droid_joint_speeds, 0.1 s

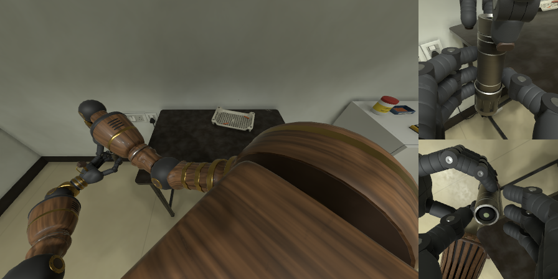R joints 51 -18 60 -6 -102 80, 713 -37 142, 15 12 -98, 37 -93 -6, 34, tips 0 -26 145, 23 24 146, 0 25 147, -23 24 146. L joints 48 -3 23 87 -73 -28, 724 -25 85, 23 -97 -10, -96 -20 -19, 21, tips 0 21 144, 23 -17 146, 0 -18 145, -23 -19 146. Torso joints 683. Camera 106 -56 671, 47 -48 -74, -71 -70 0

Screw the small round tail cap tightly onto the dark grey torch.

[0.00, -0.01, 0.02, 0.00, -0.02, -1.91, 0.73, 0.000, 0.000, 0.000, 0.000, 0.000, 0.000, 0.000, 0.000, 0.000, 0.000, 0.000, 0.000, -0.13, 0.03, 0.26, -0.03, -0.04, 0.13, 0.95, 0.000, 0.000, 0.000, 0.000, 0.000, 0.000, 0.000, 0.000, 0.000, 0.000, 0.000, 0.000, 0.000]
